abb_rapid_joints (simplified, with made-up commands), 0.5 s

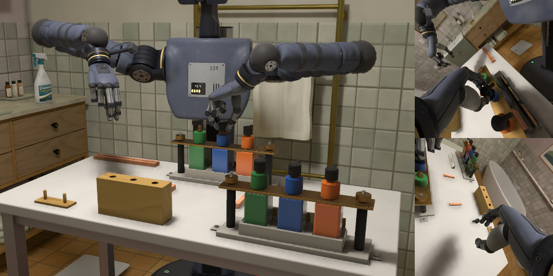R joints 135 64 -124 124 92 -53 29, 470 -210 1043, 1 0 -100, 86 51 1, 39, tips 15 20 124, 24 73 125, 6 74 126, -10 41 66, -22 39 60. L joints 102 47 -95 106 132 -66 -58, 431 90 1012, -2 -7 -100, 33 94 -7, 14, tips 13 -33 124, 23 -63 124, 6 -61 124, -10 -43 56, -22 -42 51. Torso joints 643. Base. Camera 1655 210 1277, -96 -13 -24, -13 99 0
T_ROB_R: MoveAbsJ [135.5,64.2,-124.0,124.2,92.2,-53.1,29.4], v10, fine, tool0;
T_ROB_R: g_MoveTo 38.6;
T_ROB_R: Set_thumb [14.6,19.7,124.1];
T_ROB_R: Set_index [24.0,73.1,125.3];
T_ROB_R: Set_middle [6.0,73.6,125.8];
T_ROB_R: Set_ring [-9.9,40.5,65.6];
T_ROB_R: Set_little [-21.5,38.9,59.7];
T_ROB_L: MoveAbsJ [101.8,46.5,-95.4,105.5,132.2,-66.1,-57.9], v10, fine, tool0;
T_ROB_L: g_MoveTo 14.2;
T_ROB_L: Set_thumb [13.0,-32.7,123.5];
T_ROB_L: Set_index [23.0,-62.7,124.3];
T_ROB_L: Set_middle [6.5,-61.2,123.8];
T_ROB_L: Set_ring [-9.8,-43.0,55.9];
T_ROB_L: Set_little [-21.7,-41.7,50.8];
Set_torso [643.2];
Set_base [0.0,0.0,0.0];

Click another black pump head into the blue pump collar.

T_ROB_R: MoveAbsJ [135.4,64.0,-123.9,123.8,92.4,-53.0,29.1], v10, fine, tool0;
T_ROB_R: g_MoveTo 39.0;
T_ROB_R: Set_thumb [14.8,19.8,124.1];
T_ROB_R: Set_index [24.0,73.3,125.4];
T_ROB_R: Set_middle [6.0,74.0,125.7];
T_ROB_R: Set_ring [-9.9,40.3,65.9];
T_ROB_R: Set_little [-21.1,39.1,59.2];
T_ROB_L: MoveAbsJ [100.0,46.9,-95.7,105.6,132.1,-65.1,-59.2], v20, fine, tool0;
T_ROB_L: g_MoveTo 0.0;
T_ROB_L: Set_thumb [19.0,-67.7,106.5];
T_ROB_L: Set_index [20.6,-46.4,118.5];
T_ROB_L: Set_middle [5.4,-46.1,116.7];
T_ROB_L: Set_ring [-10.2,-42.6,55.8];
T_ROB_L: Set_little [-21.0,-40.8,51.4];
Set_torso [642.3];
Set_base [-0.1,0.0,0.0];
